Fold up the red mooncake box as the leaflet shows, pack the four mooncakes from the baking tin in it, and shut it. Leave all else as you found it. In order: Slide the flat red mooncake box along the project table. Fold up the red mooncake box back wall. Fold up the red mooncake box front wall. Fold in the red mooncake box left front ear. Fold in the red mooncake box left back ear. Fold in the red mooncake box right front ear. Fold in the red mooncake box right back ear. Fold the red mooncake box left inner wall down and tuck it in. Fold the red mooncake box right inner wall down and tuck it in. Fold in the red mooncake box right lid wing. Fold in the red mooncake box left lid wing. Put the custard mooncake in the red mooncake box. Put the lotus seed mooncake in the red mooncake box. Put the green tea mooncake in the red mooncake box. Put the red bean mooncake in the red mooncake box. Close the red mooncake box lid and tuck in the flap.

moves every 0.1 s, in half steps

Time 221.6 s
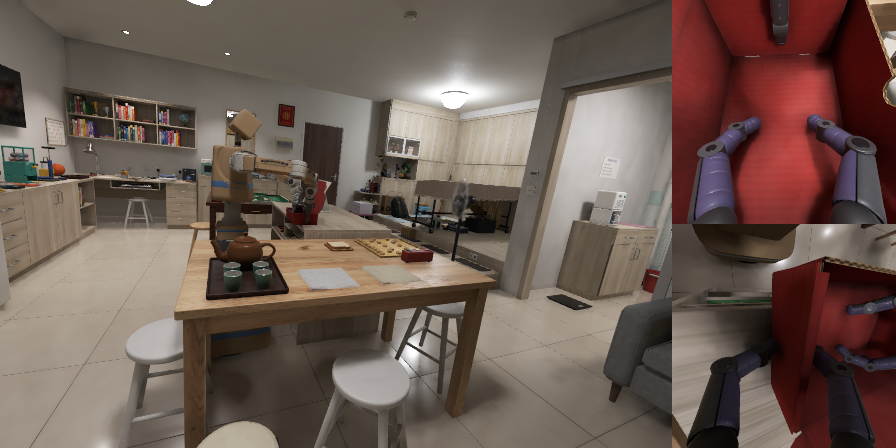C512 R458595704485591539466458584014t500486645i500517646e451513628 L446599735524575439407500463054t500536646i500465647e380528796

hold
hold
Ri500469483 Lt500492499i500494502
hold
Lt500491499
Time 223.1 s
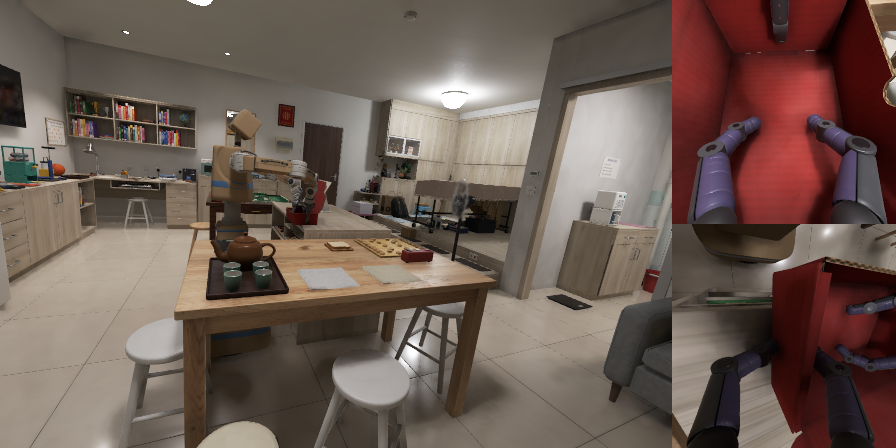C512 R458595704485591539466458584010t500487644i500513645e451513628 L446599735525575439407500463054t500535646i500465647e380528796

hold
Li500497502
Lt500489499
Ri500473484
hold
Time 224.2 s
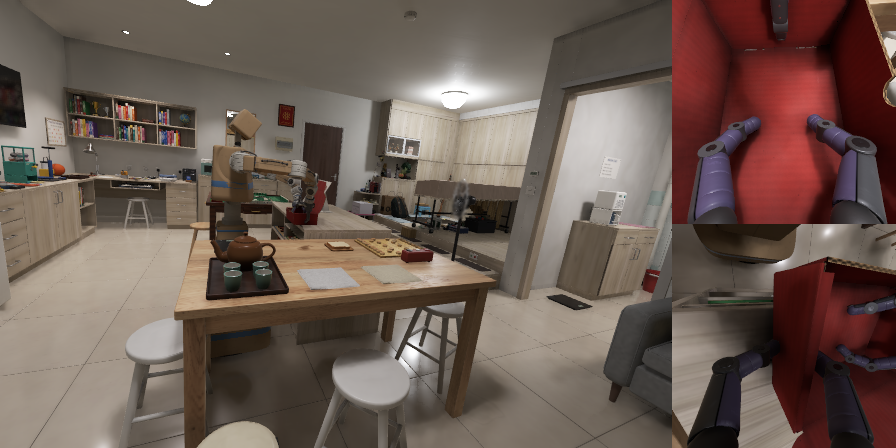C512 R459595704485591539466458584005t500489644i500510644e451513628 L446599735525575439407500463054t500535646i500465647e379528796

R500494500492500498500t500513495i500485493 L496512502
R500498500484500493500t500510497i500490496 L496494497503500501500t500489498
R497500499481500490500t500507498i500493497 L500468484497500499500t500494499
R495500498482500492500t500506498i500495498 L508438466491500496500t500505501i500500501
Rt500504498i500496498 L515420453485500494500t500509501i500502499
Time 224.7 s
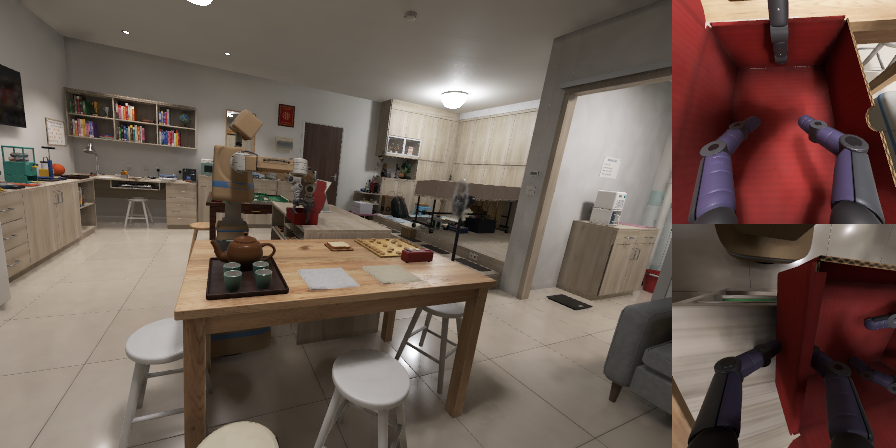C512 R459595704490596527464472589006t500489645i500512645e450510635 L448591730526573437407500462046t500527646i500464649e380526797

Rt500503499i500496499 L517424445485500494500t500509501i500503498e517478486
Rt500504499 L523440437485500494500
Ri500496499 L526454431485500494500
Rt500503499 L524470432485500494500
L523482435488500495500
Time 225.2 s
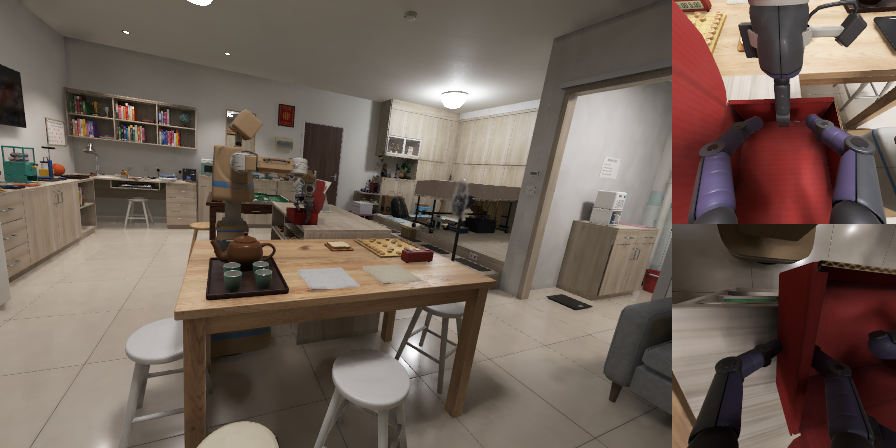C512 R459595704490596526464472589007t500490645i500513646e450510636 L454578714529563428407500463050t500533646i500467647e384524791

L518498446
L513508461
L505508479
hold
L497498499
Ri500496499
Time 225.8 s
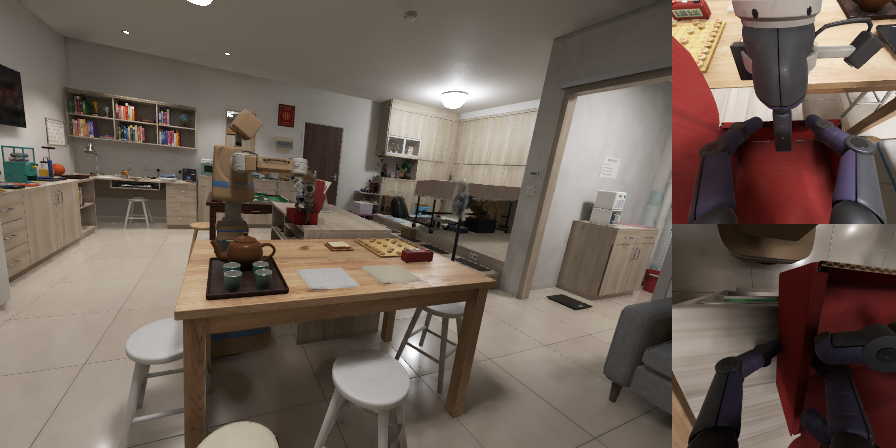C512 R459595704490596526464472589007t500490645i500513646e450510636 L457579707529562427407500463050t500533646i500467647e388526784

Rt500501499i500497499 L498498501
Rt500501500i500499500 L496506502
Rt500498500i500501500 L496512505
R496500500t500496500i500504500 L496516505
Rt500496500 L494522506
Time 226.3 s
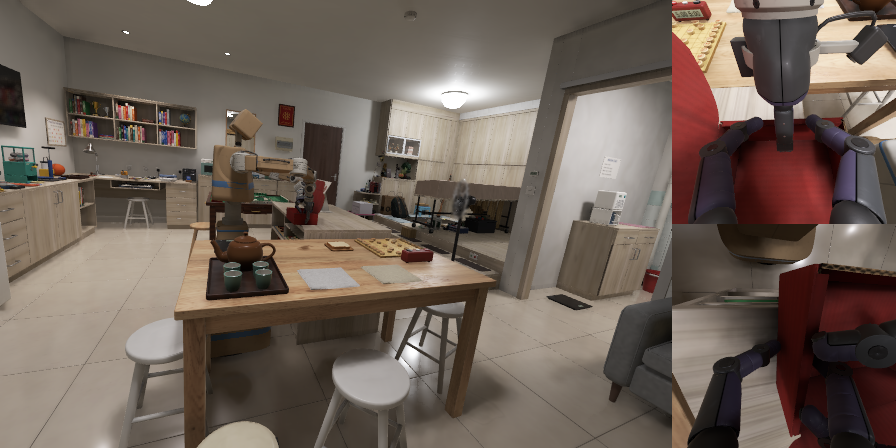C512 R459596704490596526464472589010t500488645i500515646e450510636 L457581707529561427407500463050t500534646i500467646e387527784

L492530507
Rt500496501 L492536507
Rt500496501 L494534506i500499501
Rt500496501i500501501
hold
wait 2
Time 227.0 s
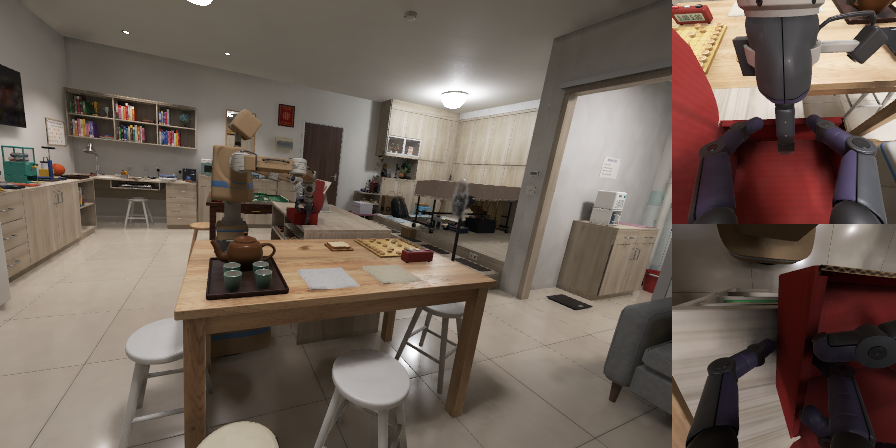C512 R459596704490596526464472589020t500481646i500518647e450510637 L457581707530559425407500463050t500535646i500468646e387528784

Li500498502
Lt500499501i500497502
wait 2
L494524506
L494514506i500496502
L494498510
R499494498t500494500i500506500 L490484519
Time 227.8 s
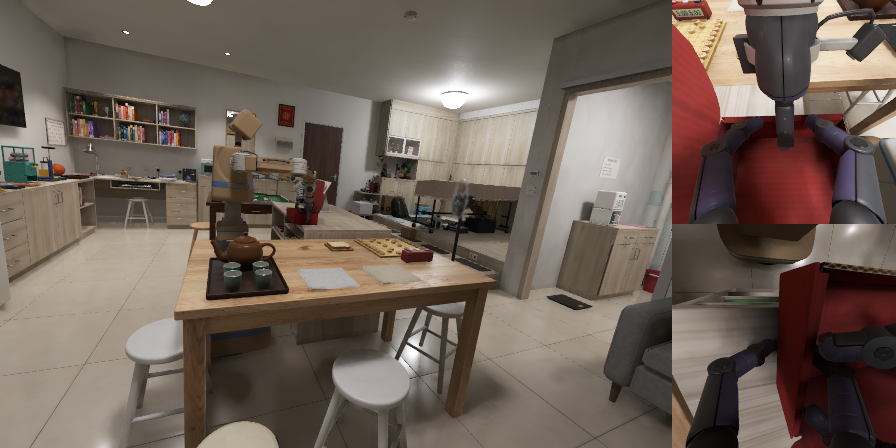C512 R459596704490596526464472589021t500481646i500518647e450510637 L457581709529562427407500463052t500534647i500466648e387528785

R499478498506500503500t500493500i500507500 L480484543511500503500i500497500e492470527
R499458498516500507500t500495500i500505500 L468494570516500505500t500501500i500500499e485466540
R500434496523500508500t500495500i500505500 L462518580520502507500i500501499e481478536
R501416493525500509500 L464540579518502508500i500501499e483492528
R501414486528494505500 L467558573516500507500e485504522
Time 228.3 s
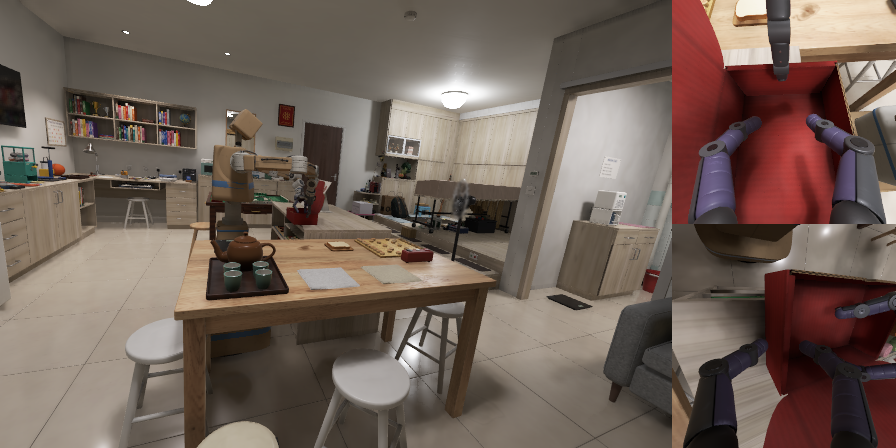C512 R460581703485590542466456583037t500473646i500526647e451507625 L450586727526572436407500463052t500534647i500466647e382523794

R503422480528486501500 L470568567513500507500
R502430478528482493500 L478562547509500504500
R503436480529480491500t500501500e490486440 L486550524505500502500
R505438479529478491500i500499500 L494538510
R506438478531478490500i500498500 L496532502
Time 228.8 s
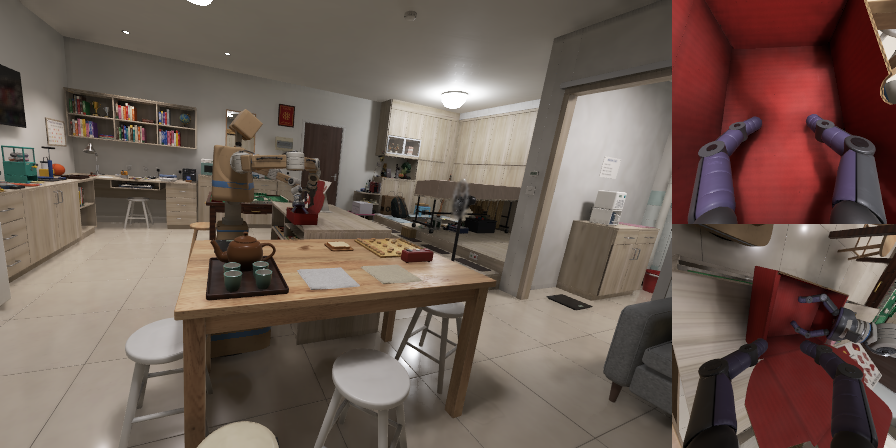C512 R461563698482577561449440561037t500473646i500527647e449503607 L446599736524576440407500463052t500535646i500466646e379527797

R509438484530478488500t500501500i500499500 L496520500
R513438491527478487500i500498500 L496520500
R521436500525478484500t500501500i500499500
R528432510526480481500i500498500
R533430518525480479500t500501500i500500499 Li500499501
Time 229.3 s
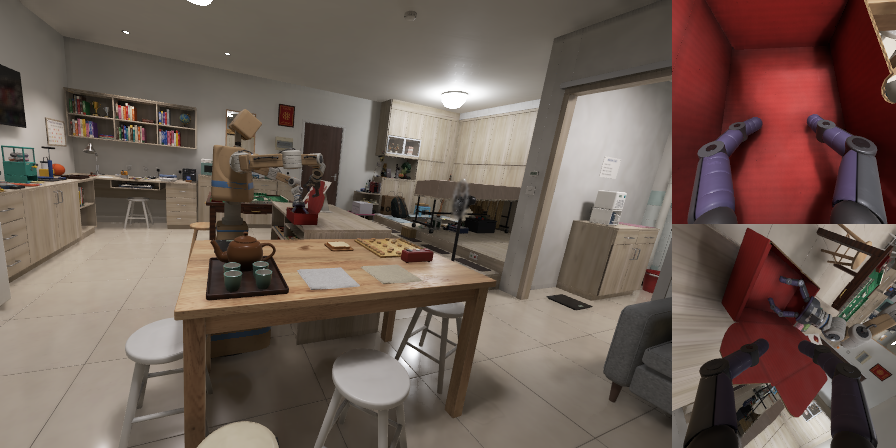C512 R466546698479564574431437535034t500474646i500524647e447501599 L447599736524575439407500463053t500535646i500467646e380528796

R536430524522480479500i500499500 Lt500499500
R538428527524480478500t500501500 Li500498501
R541428528524482478500
R539430529523482476500t500501500
R538434527522482474500
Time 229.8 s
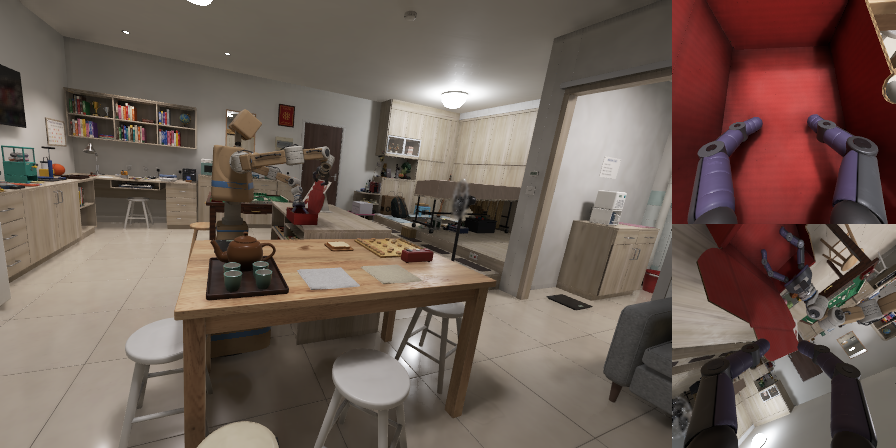C512 R476530704477553582416447511032t500475646i500524647e448496607 L447599736524576439407500463053t500536646i500467646e380528796

R525458520518482474500 Li500497502
R515482515512482473500 Lt500498501
R509496511510482469500
R508498510510482469500 Li500496502
R508498510509482470500
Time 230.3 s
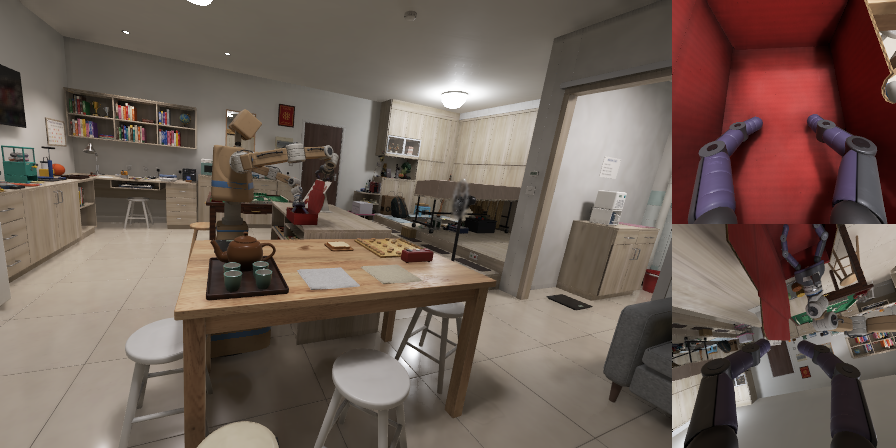C512 R481525708476549584405470490032t500476646i500524647e448493613 L447599736524575439407500463052t500536646i500467646e380528796

R509498511509482470500
R509500511509480470500 Lt500497500
R507500512509482470500
R507498512510482469500 Li500495501
R506500515510482469500
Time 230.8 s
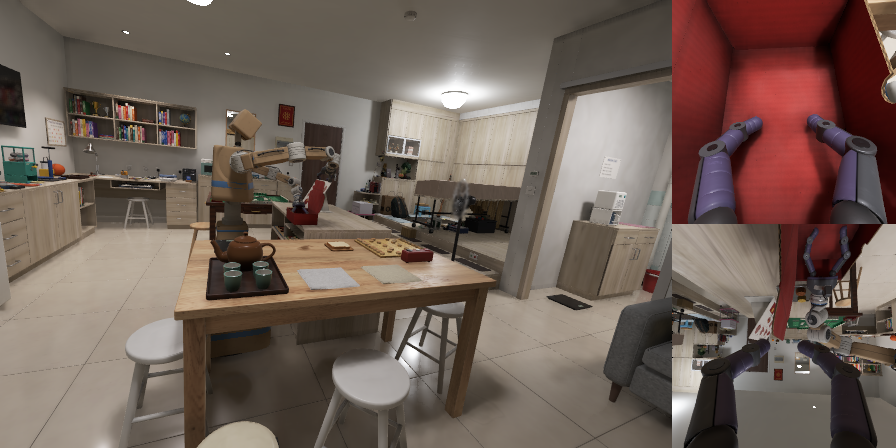C512 R483525711475549583405501470032t500476646i500524647e449491618 L447599736524575439407500463052t500535646i500467646e380528796

R502506529509484475500
R498512542506486478500 Li500495502
R499508530504492486500
hold
R497498499 Li500494502
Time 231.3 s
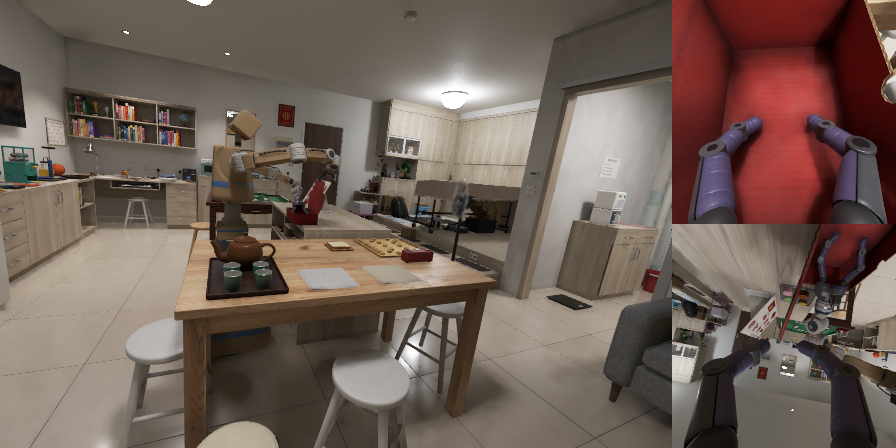C512 R484527718474549583408515463032t500476646i500524647e449492625 L447599736525575439407500463052t500535646i500467646e380528796

hold
R498498501i500499500
R497504511t500504499i500493498
R491512521499500503500t500504500i500495500 Li500493502
R489514526t500504500 Lt500496501
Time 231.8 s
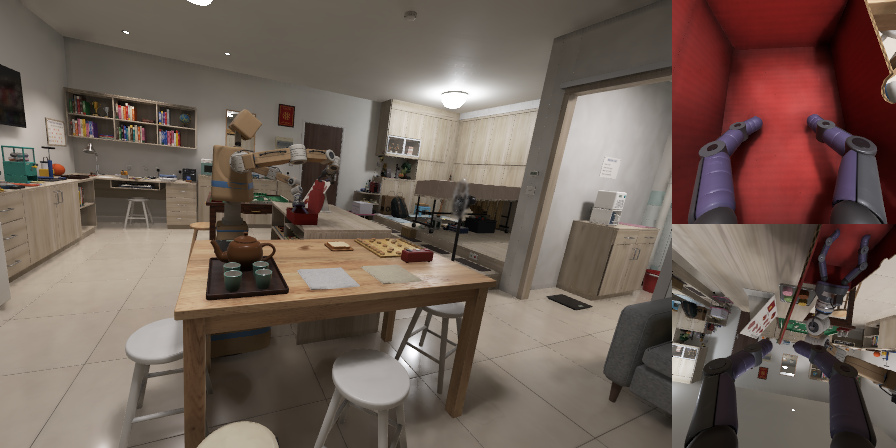C512 R483529720474549583408514463024t500479646i500519646e449493626 L447599736525575439407500463052t500535646i500467647e379528796

R490514528499500503500i500496499
R489514526t500511496i500484494 Lt500496500
R489514526499500503500t500504500i500496500 Lt500497500i500493501
R491512521t500503501i500499502
R493508516500502500500t500500502i500502503
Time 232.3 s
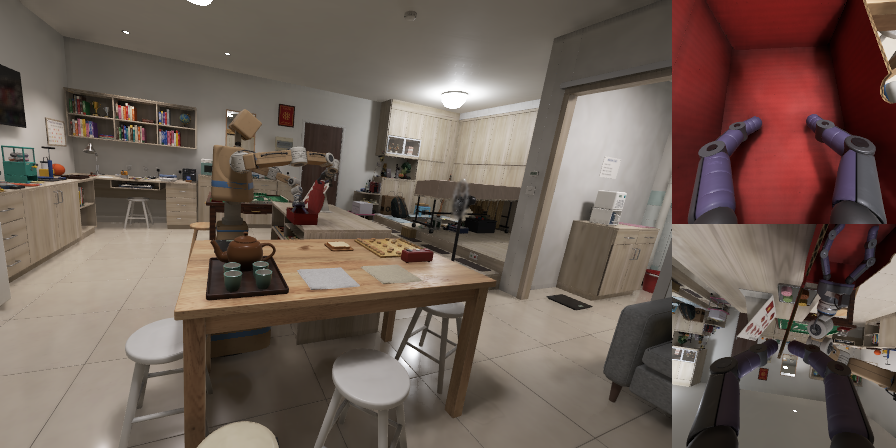C512 R481532727473549583408512463011t500485645i500512645e449496632 L446599736524575439407500463052t500535646i500466647e379528796

R493504508501502497500t500503501i500499501
R494500501502500495500t500502499i500496498
R496498497503500494500t500510496i500485494 Lt500497500
R494496497502500492500t500504500i500496500
R484498493506500483500t500500501
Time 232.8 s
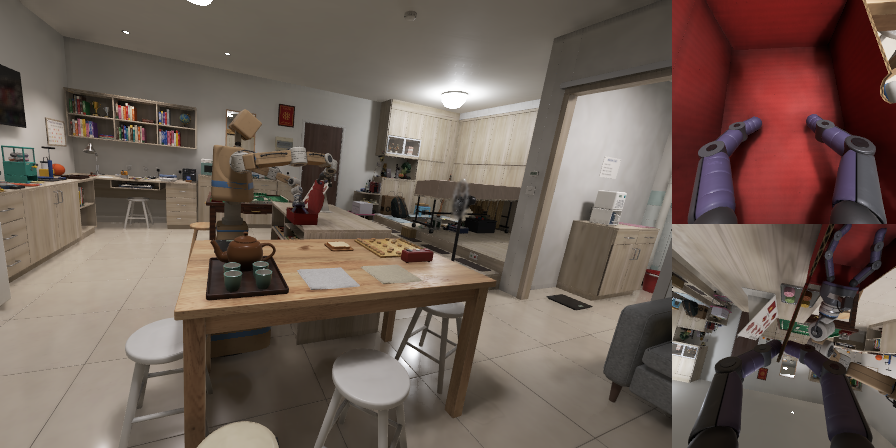C512 R480533728476549584409518464001t500490645i500507645e450496629 L446599736524575439407500463052t500535646i500466646e380528796

R473498488511500471500t500504498i500494497
R464498485515500464500t500514492i500480488e499494428
R463498486515500462500t500521487i500471480 Li500493502
R466500484515500464500i500473482 Lt500498499
R466504484515500464500t500521489i500472483
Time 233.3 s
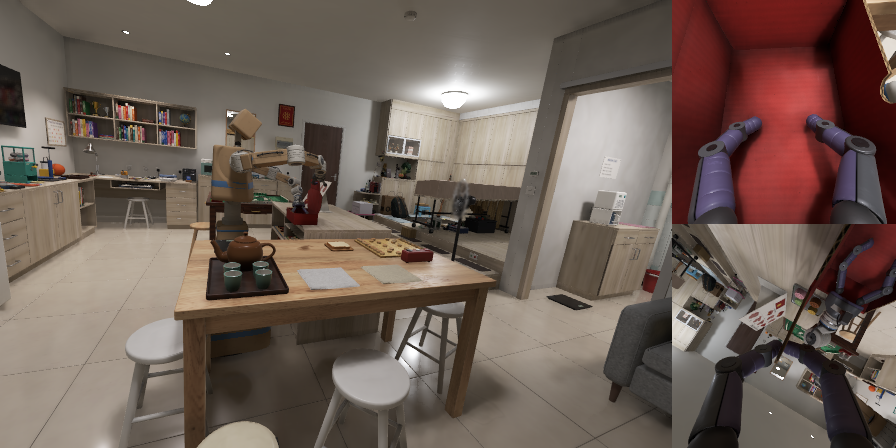C512 R472533725491543590419549468000t500491644i500506644e449495613 L446599736524575439407500463052t500535646i500466646e380528796

R469506485516500464500
R469510485515500462500 L496520500504500503500
R470514487514500463500i500472482 Lt500497500i500492501
R474518489514500463500
R475522488514500463500 Lt500497501
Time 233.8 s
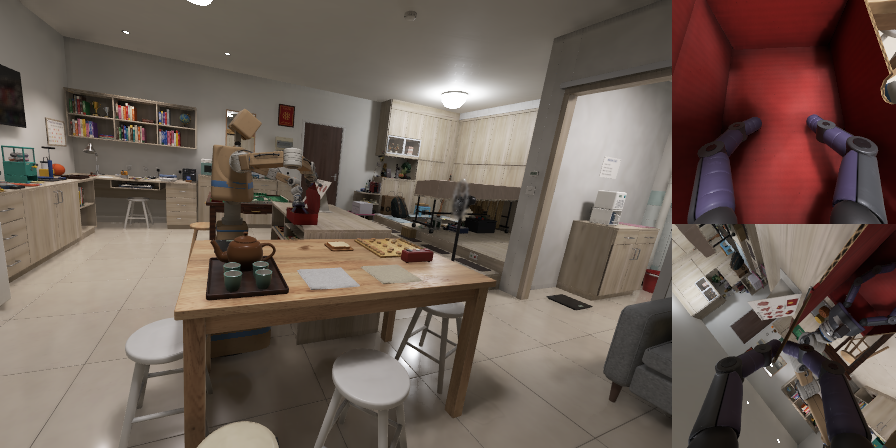C512 R464535721503531595441577477000t500490645i500505644e447500602 L446599736525576439407500463053t500535645i500466646e380528796

R478526489512500464500 Li500492502
R484528493512500464500 Lt500498501
R490532494514500463500
R491534496514500463500i500474483e501542497 Li500493502
R493534495512502464500e501540502
